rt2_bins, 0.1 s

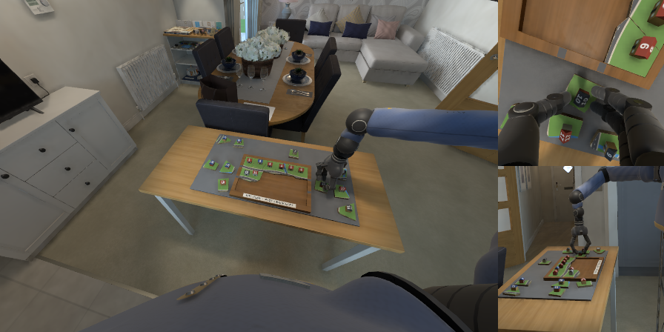R 598 -394 55, 0 1 -100, 100 1 0, 34, tips 0 -29 177, 15 27 178, -15 28 178. Base. Camera 132 -10 761, 64 -1 -77, -2 -100 -1

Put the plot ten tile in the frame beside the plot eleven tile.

0 128 128 126 128 128 128 199 128 128 128 128 128 128 128 128 128 128 128 128
